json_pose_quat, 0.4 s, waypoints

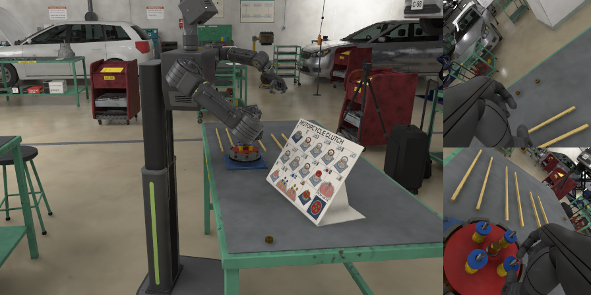R 298 143 947, -7 2 -100, 21 98 0, 12, tips 15 21 91, 15 54 91, 5 38 52, -9 36 47, -18 35 43. L 402 421 1138, 0 0 -100, -91 -42 0, 16, tips 14 -19 91, 14 -59 91, 5 -37 62, -8 -33 56, -18 -33 50. Base. Camera 474 -1608 1504, -17 94 -31, 98 18 0
{"right": {"position": [0.298, 0.143, 0.947], "rotation": [0.035, -0.107, -0.994, -0.004], "gripper": 0.012, "thumb": [0.015, 0.021, 0.091], "index": [0.015, 0.054, 0.091], "middle": [0.005, 0.038, 0.052], "ring": [-0.009, 0.036, 0.047], "little": [-0.018, 0.035, 0.043]}, "left": {"position": [0.402, 0.421, 1.138], "rotation": [0.001, 0.842, -0.539, 0.000], "gripper": 0.016, "thumb": [0.014, -0.019, 0.091], "index": [0.014, -0.059, 0.091], "middle": [0.005, -0.037, 0.062], "ring": [-0.008, -0.033, 0.056], "little": [-0.018, -0.033, 0.050]}, "base": [0.000, 0.000, 0.000]}

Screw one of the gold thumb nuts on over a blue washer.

{"right": {"position": [0.299, 0.144, 0.987], "gripper": 0.016, "thumb": [0.014, 0.019, 0.090], "index": [0.014, 0.058, 0.091], "middle": [0.005, 0.036, 0.062], "ring": [-0.009, 0.034, 0.054], "little": [-0.017, 0.033, 0.047]}, "left": {"little": [-0.018, -0.033, 0.049]}}
